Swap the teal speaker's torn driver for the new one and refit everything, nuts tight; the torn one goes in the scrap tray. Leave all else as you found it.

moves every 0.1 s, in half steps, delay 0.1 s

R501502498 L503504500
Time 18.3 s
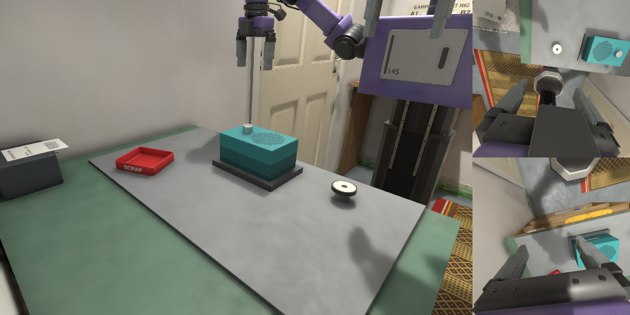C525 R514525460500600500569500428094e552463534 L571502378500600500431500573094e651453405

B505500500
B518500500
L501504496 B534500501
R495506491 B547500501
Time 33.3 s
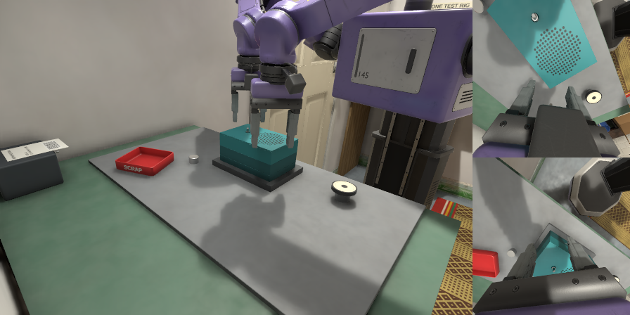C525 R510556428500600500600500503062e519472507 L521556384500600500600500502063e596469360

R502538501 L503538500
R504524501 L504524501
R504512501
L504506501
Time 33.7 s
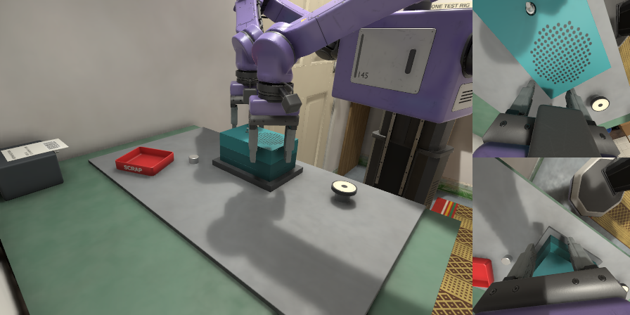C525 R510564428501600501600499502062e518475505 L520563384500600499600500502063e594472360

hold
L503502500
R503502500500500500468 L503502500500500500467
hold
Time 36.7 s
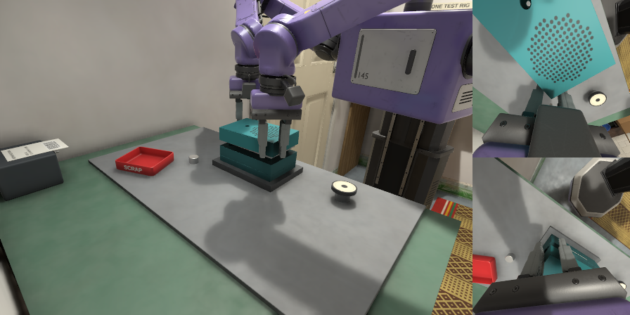C525 R509560428500600501600500502031e518474506 L521560383501600499600499502031e595470360

R508498493
hold
R508496493497498500494 L500496510502498501494
R508480493 L500480510
R508460493 L501462511
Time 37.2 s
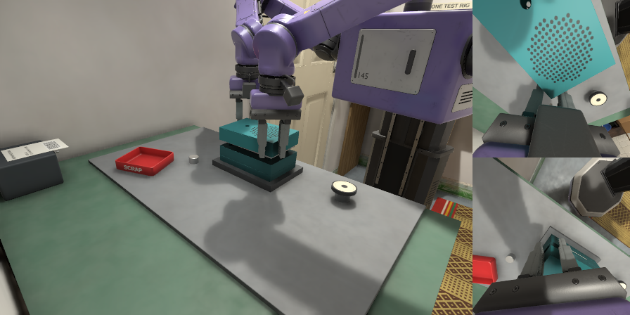C525 R509560428500600501600500502031e519473507 L521560382500600498600500502030e595470360

R506446492 L502448514
R504446488e505488494 L503446510e504494498
R497454465498496499500e499496469 L497454488503496500500e505502491
R489464437498494499500e495502439 L491466460503494500500
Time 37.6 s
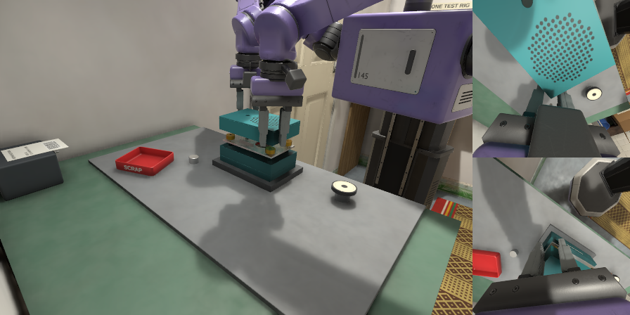C525 R509552429500600501600500502030e520471508 L521552382500600498600500502029e597467360

R480480410498490499500e494510411 L487482433504490501500
R477494394498490499500e494520395 L485496419503490502500
R476508389497488500500e496534387 L485508413502488501500
R478516390497490500500e499544386 L483516415502490501500
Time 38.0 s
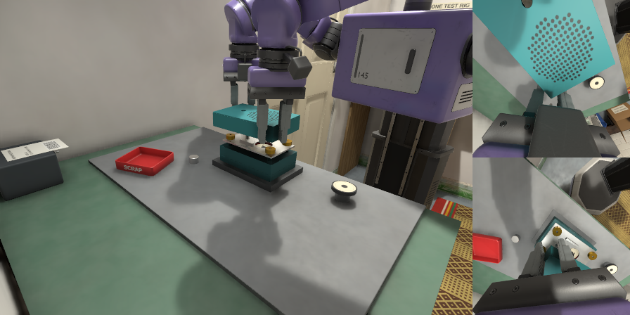C525 R505548416501600501600499507030e520471497 L519548371501600499600500507029e599469356

R477528394497490500500 L484526421502488501500
R477536397497490500500 L484536423502488501500
R481550403497488500500 L487548430500488503500
R483560409496488502500 L488560434500490503500
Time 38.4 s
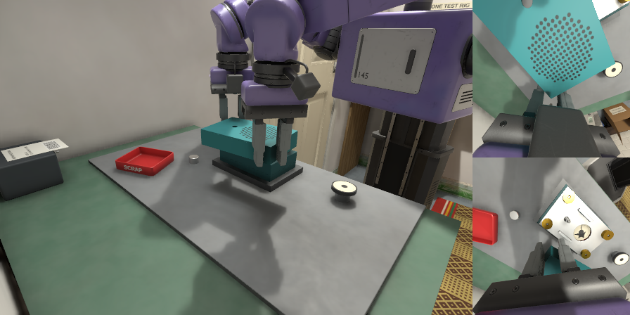C525 R499552399501600502599499513029e520479478 L516552354501600499599499514029e598475352

R487574423496488502500 L490572448500490503500
R490582438497488500500 L493580464502490501500
R495578458497490500500 L497576482502490501500
R501568473497492500500 L501568496
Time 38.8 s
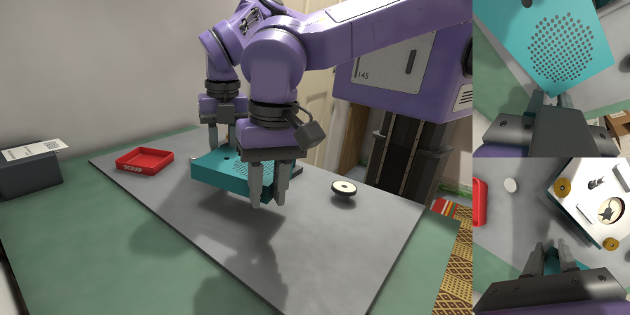C525 R495565385500600501598499520029e523491463 L514564342501600499598500520029e595483350

R507554485 L501554506500496503500
R510544490 L501542511
R511530493 L500530513500498500500
R511520493 L498520512
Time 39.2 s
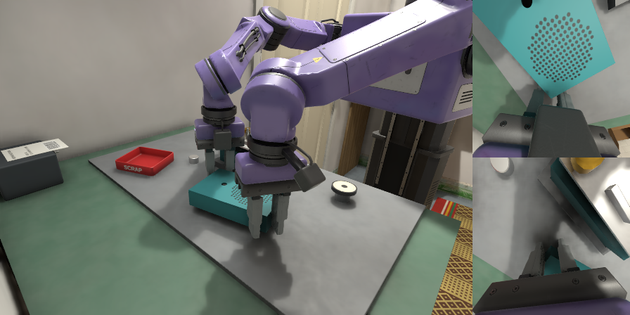C525 R493575382500600501597500523029e525499458 L514575340500600499597500524028e594489349

R512512494 L498512512
R512506494 L498506512502500501500
hold
R512502494498498499500
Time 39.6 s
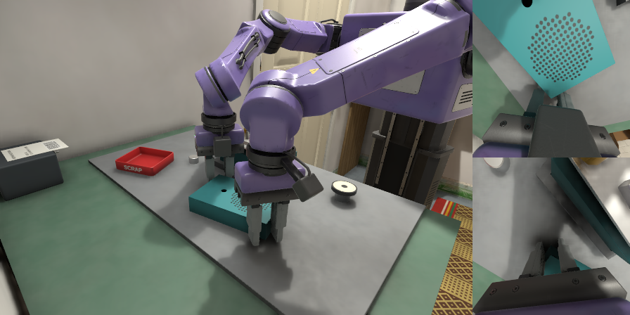C525 R493578382500600501597500523029e525500458 L514578339501600499597500524028e593490350

hold
R512502494498498499533 L499500514502500501534
hold
R510502497 L500500510
hold
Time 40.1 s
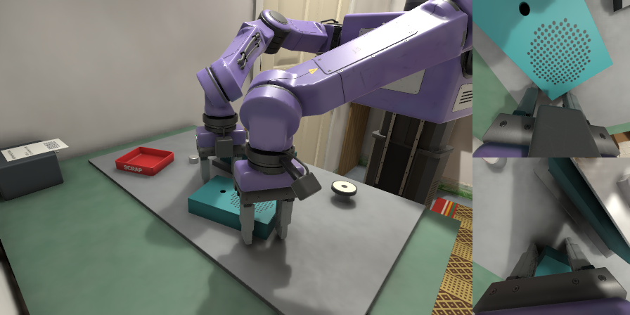C525 R494578381500600500597500524062e526500457 L514578341500600499597500524063e593490350

hold
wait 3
R503500505
hold
hold
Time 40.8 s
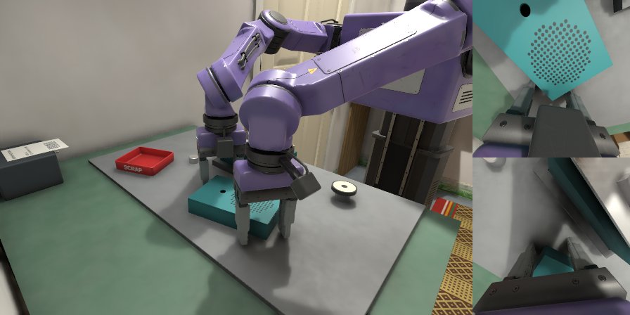C525 R494578381501600500597499524062e526500457 L514578341500600500597500524062e593490350

R503500502
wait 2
R503466502e501500498 L504466501
R505432504500502500500e499482504 L505434504500502500500
R504420511500516500500 L510422526500516500500
